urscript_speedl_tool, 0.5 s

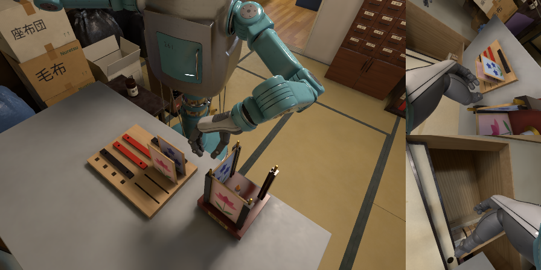R -507 210 622, -14 45 -88, -93 -36 -4, 96, tips 15 -12 123, 21 106 124, 4 106 125. L 27 480 344, -13 97 -22, 95 6 -29, 18, tips 15 -30 125, 24 -64 126, 6 -63 125. Base. Camera 690, 2 77 64, 100 -3 0

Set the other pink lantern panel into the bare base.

speedl(in_tool([0.000, 0.000, 0.000, 0.00, 0.00, 0.00]), a=5) # right
rq_move(0) # right
set_thumb([0.000, 0.000, 0.000]) # right
set_index([0.000, 0.000, 0.000]) # right
set_middle([0.000, 0.000, 0.000]) # right
speedl(in_tool([0.003, -0.067, 0.012, -0.14, 0.36, -0.56]), a=5) # left
rq_move(207) # left
set_thumb([0.000, 0.000, 0.000]) # left
set_index([0.000, 0.000, 0.000]) # left
set_middle([0.000, 0.000, 0.000]) # left
set_base([0.000, 0.000, 0.000])
